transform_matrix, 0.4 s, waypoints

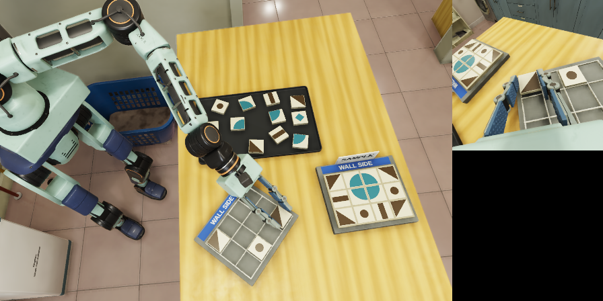R 765 62 64, 78 -16 -60, -20 -98 0, 44. Base. Camera 794 -154 880, -26 36 -90, 90 43 -9
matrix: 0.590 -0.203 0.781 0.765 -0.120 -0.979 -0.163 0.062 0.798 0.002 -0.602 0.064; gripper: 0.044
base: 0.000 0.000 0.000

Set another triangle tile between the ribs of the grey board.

matrix: 0.590 -0.203 0.781 0.765 -0.121 -0.979 -0.164 0.063 0.798 0.002 -0.602 0.048; gripper: 0.034
